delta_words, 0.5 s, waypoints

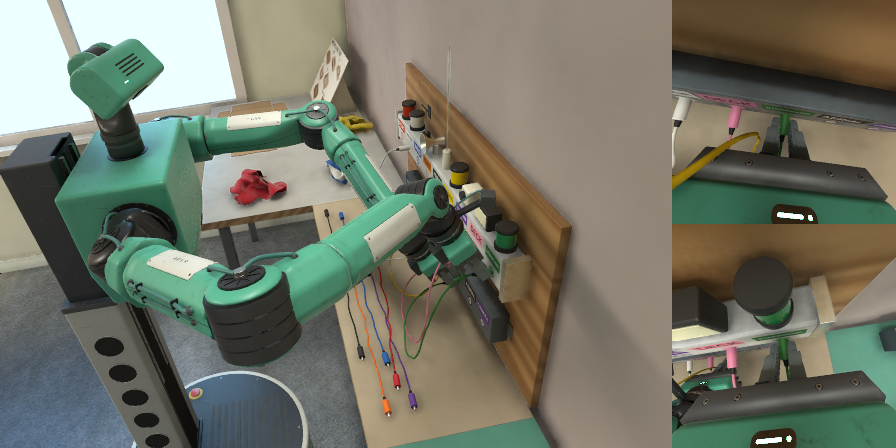R 209 635 745, 55 83 9, 16 0 -99, 12. L 187 808 921, 55 83 9, 15 0 -99, 12. Base. Camera 913, -6 56 83, 99 10 0

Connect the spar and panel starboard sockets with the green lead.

R right 3 down 1 tipright 2 open 12 L right 2 down 1 away 1 tipright 1 open 12 B501500501
